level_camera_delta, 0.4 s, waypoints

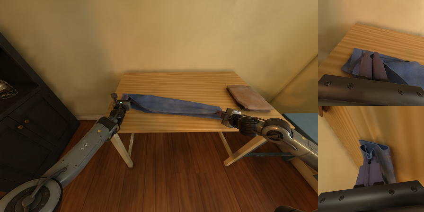R 381 498 439, -4 53 85, -23 82 -52, 4. L -223 462 548, -2 17 99, 100 0 2, 6. Base. Head -32 45. Camera 1333, 0 71 71, 100 0 0

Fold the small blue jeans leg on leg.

R500505492501500500496 L500505497499501500501 B500500499 E501500
